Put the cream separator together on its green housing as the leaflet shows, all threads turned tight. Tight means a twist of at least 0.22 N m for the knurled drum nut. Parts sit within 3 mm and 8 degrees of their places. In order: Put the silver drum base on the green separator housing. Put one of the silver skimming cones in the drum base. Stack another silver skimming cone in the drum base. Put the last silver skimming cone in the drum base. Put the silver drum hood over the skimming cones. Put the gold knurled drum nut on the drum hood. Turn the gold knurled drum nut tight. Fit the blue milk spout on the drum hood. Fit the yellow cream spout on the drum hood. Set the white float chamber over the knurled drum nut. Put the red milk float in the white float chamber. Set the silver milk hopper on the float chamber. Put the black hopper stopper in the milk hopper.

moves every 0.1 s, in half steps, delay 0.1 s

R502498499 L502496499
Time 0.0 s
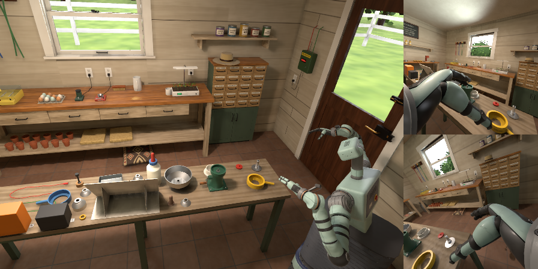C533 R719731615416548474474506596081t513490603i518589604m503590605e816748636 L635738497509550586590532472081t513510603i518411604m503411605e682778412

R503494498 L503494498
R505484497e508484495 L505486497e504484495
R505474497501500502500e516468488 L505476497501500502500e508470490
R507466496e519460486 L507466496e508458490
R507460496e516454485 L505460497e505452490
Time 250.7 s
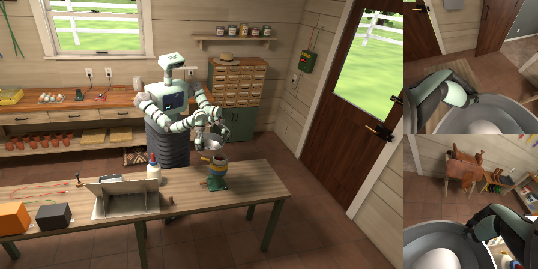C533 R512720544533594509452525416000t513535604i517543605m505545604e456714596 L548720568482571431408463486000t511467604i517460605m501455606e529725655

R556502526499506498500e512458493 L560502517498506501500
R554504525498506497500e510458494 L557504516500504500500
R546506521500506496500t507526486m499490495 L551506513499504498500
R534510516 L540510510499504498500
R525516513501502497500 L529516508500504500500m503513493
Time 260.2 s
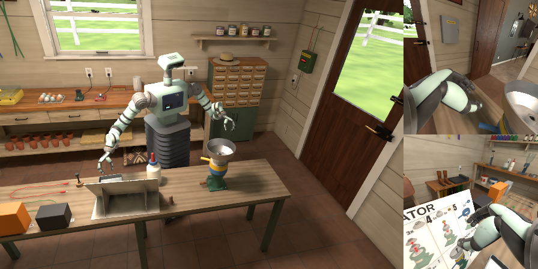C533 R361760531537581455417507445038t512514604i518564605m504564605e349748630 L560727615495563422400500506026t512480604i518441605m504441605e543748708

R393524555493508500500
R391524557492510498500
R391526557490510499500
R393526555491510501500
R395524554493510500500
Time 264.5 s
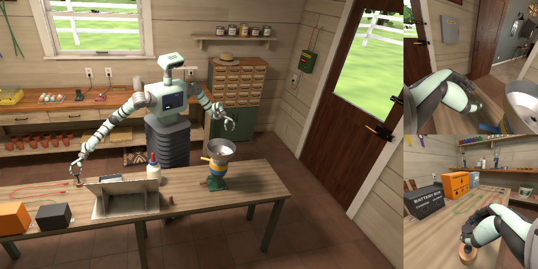C533 R295795558527570434408500462019t513525604i518556605m503556604e339739656 L561727616495563422400500506026t512480604i518441605m504441605e543748708

R507406500500494500500t501507499
R514388500500488500500t501509498
R526382496500484500500t501510497i499493498m500497499
R542384492499482498500m500497500
R562394489499482498500
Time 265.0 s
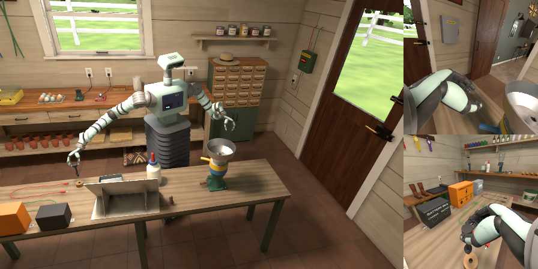C533 R298771558532571437411500455019t513525604i518556605m503556604e333730663 L561727616495563422400500506026t512480604i518441605m504441605e543748708

R579406483500480500500e489474512
R594420481500480500500e497494502
R606436481499482498500
R612450479499482498500
R614460478499482498500
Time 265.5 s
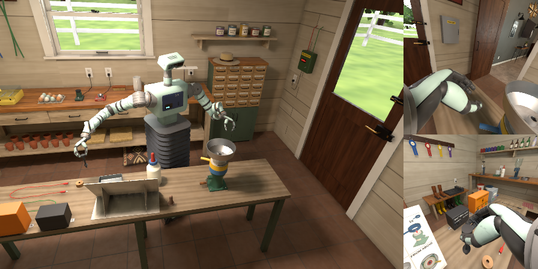C533 R321748554542571443419500441018t513525604i517556605m503556605e330724666 L561727616495563422400500506026t512480604i518441605m504441605e543748708

R618468478499484498500
R619472479500484500500
R619470479500484500500
R618470478500484500500
R618472478499484498500
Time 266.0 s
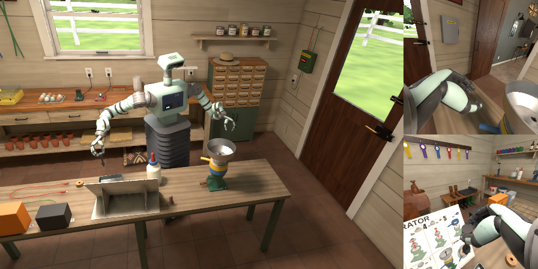C533 R353740548549571449429499430018t513525604i517556605m503556605e330726656 L561727616495563422400500506026t512480604i518441605m504441605e543748708

R617472479501484497500
R618472480502484499500
R616472481500486500500
R617470483500486500500
R617470488500484500500t500509498m500497499
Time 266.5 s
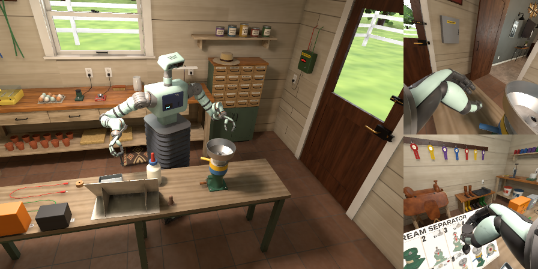C533 R386733541556571457439500421018t513525604i517556605m503556605e331728633 L561727615495563422400500506026t512480604i518441605m504441605e543748708

R618470492500484500500
R618470496500484500500
R617470502501484497500
R617470509501484497500
R616470515500484500500
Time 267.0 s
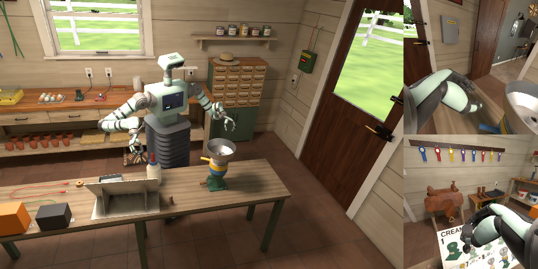C533 R419726539561571465451500413019t512525604i517555605m503556605e341723604 L561727615495563422400500506026t512480604i518441605m504441605e543748708

R616470519500484500500
R618470525502484499500
R616470531501484497500e606510436
R616470534501484497500
R615470536502484499500
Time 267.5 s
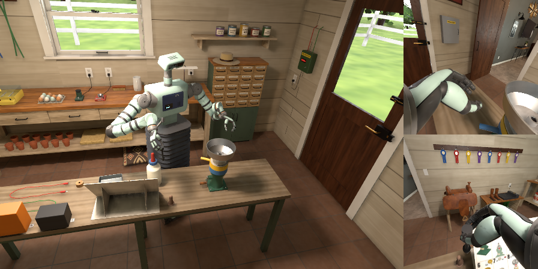C533 R455718545566571474464499407019t512524604i517555605m503556605e371721578 L561727615495563422400500506026t512480604i518441605m504441605e543748708

R615472536502484499500
R613472537501484497500
R614472539499484498500
R614472539500484500500
R613472537502484499500
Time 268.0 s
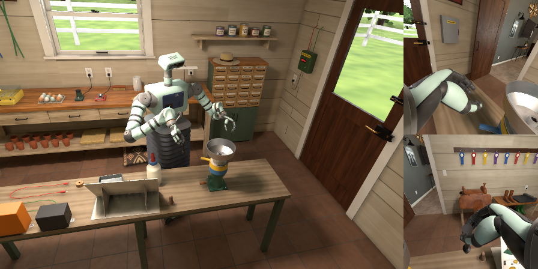C533 R483711553569571483476499403019t512524604i517555605m503556605e397720572 L561727615495563422400500506026t512480604i518441605m504441605e543748708

R613472537502484499500
R613472537501484497500
R613474537501484497500
R612476538501484497500e587464521
R613480537501482497500e581460524
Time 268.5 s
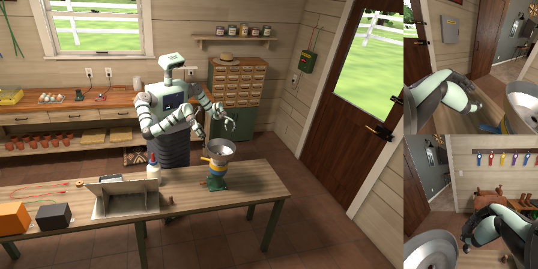C533 R516704562570571493490500401019t512524604i517555605m503556605e426713574 L561727616495563422400500506026t512480604i518441605m504441605e543748708

R607494534501482497500e572468528
R592516530499484498500
R563540522499488498500m501496498
R525562510501492497500
R502568503
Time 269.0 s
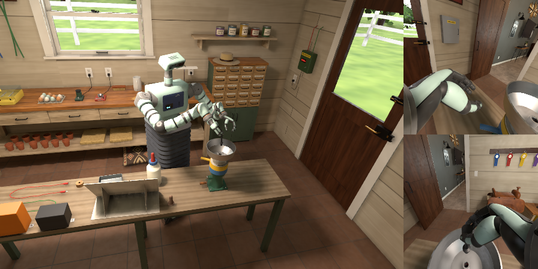C533 R542707571570571502503499400019t512524604i517555605m503556605e443706581 L562727616495563422400500506026t512480604i518441605m504441605e543748708

R494560502
R494540502
R497516502
hold
hold
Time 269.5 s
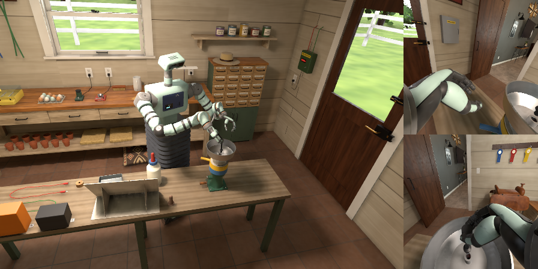C533 R543720571571570503505500400018t512524604i517555605m504555605e441714582 L561727616495563422400500506026t512480604i518441605m504441605e543748708

hold
hold
hold
R493496500
Re495494496
hold
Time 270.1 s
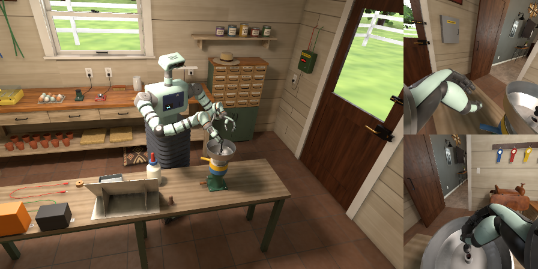C533 R543720571571571503505500400018t512524604i517555605m504555604e440714582 L561727616495563422400500506026t512480604i518441605m504441605e543748708

R496498500
R496498500
hold
R497502502502500503500
R498510504503500508500
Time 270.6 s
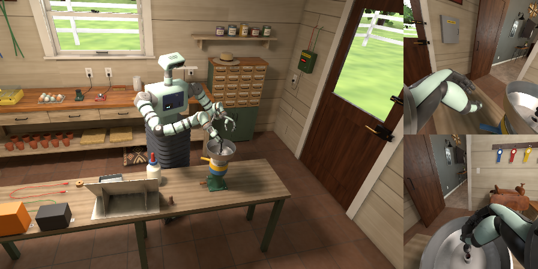C533 R542720571571571503505500400018t512524604i517555605m504555604e440713581 L561727616495563422400500506026t512480604i518441605m504441605e543748708

R498514504500500507500
R498516501
R498510501
R497502502
R496498500
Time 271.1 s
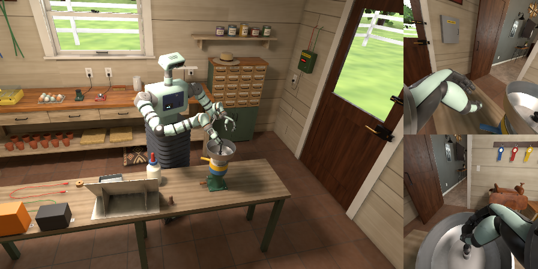C533 R543724571568574504505500400018t512524604i517555605m504555604e441714582 L561727616495563422400500506026t512480604i518441605m504441605e543748708

Rt501510497i500494499m500497499
hold
R497502499
R497508499502500499500
R497512502
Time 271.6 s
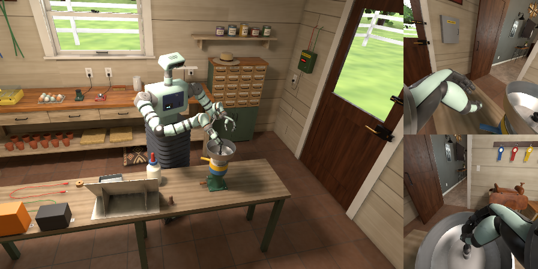C533 R542725571568574504505501400018t512525604i518555606m504556605e441715582 L561727616495563422400500506026t512480604i518441605m504441605e543748708

R497514502
R496510500
hold
R498498501
R498498501
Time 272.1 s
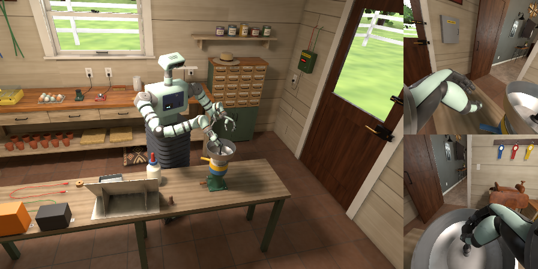C533 R542728571568573504505501400018t512525604i518555606m504556605e440717583 L561727616495563422400500506026t512480604i518441605m504441605e543748708

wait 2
Rt501507498i500496499m500498499
R496494500t500502500i500499500m500499500
Rt500499500i500501500m500501500
Rt500499500i500501500m500501500
Rt500498500i500502500m500502500
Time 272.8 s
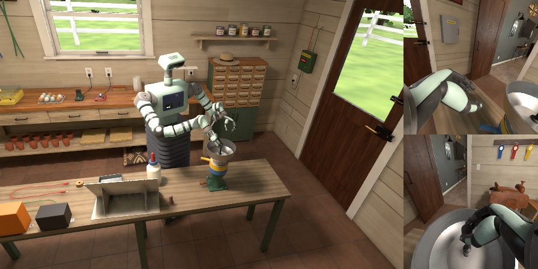C533 R542728571568573504505501400020t512523604i518556606m504556605e440716583 L561727616495563422400500506026t512480604i518441605m504441605e543748708

Rt500498500i500503500m500503500
Rt500494500i500507500m500506500
R497490502t500493500i500507500m500506500
R491464501t500494500
R480442498501502497500e496478486
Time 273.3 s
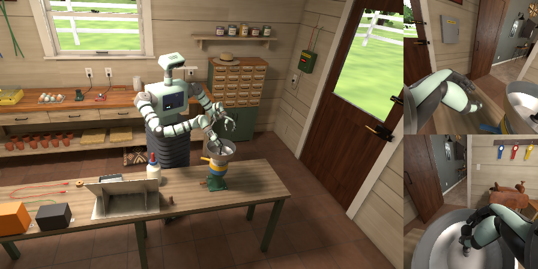C533 R542728571568573504505501400032t512518604i518563606m503562605e440716583 L561727616495563422400500506026t512480604i518441605m504441605e543748708

R441456492501504494500e461500475
R403480488499506491500e423528468
R384500485499506491500e402540472 L494496499500500500500
R382512485499506491500t501499500e396542481
R388518488500506493500e395536488
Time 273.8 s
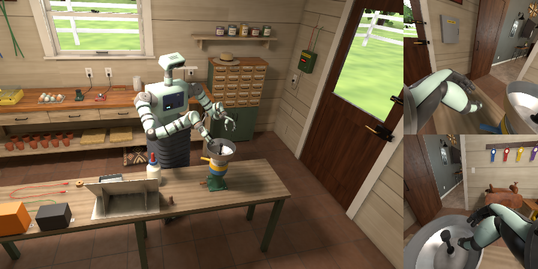C533 R524720569572569501501501400037t512515604i518565606m503564605e425719576 L562727616495563422400500507026t512480604i518441605m504441605e543748708

R398522488500504493500e397528494
R413520489500504496500e406520498
R424516491500504496500e417514503
R437514494
R450510496501502497500
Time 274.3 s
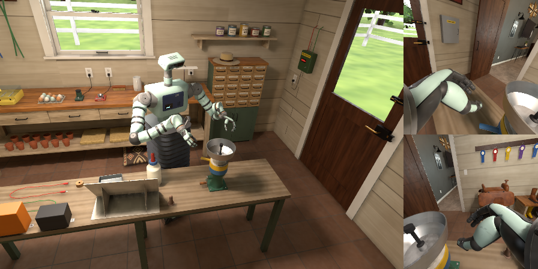C533 R498725565577564498497500400038t513514604i518565606m503564605e398727575 L561727615495563422400500507026t512480604i518441605m504441605e543748708

R473504498
R491500501
hold
hold
hold
